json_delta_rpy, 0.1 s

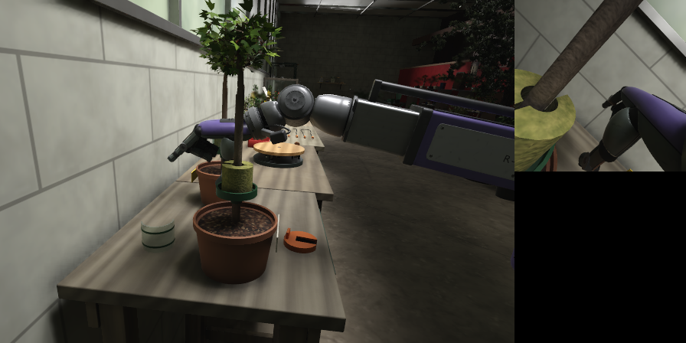R 784 86 1006, 44 9 -90, 84 31 44, 58, tips 15 -5 122, 15 100 120, 6 36 87, -9 32 79, -18 32 70. Base. Camera 507 596 1180, 27 -92 -29, -95 -30 5

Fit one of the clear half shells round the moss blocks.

{"arm": {"position": {"x": 6.8, "y": 3.4, "z": -4.9}, "rotation": {"roll": 2.6, "pitch": 2.0, "yaw": 1.8}}}
